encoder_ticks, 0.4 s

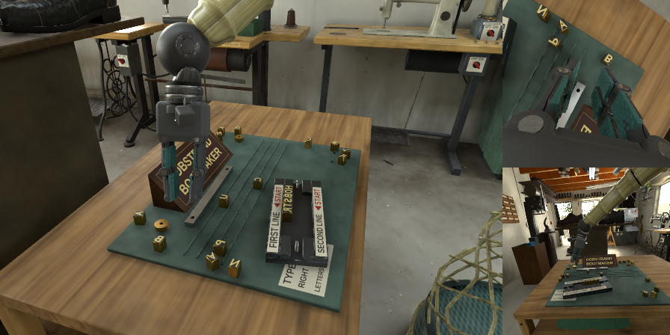R joints 115 -9 40 68 -14 -47 115, 823 275 100, -7 38 -92, 99 17 -1, 29. Torso joints 499. Base. Camera 585 728 432, 22 -84 -50, -97 -25 0
3360,1947,2502,2819,1889,1518,3352,29,499,0,0,2048

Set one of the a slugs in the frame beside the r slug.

3229,1922,2528,2574,1916,1415,3250,29,499,0,0,2048
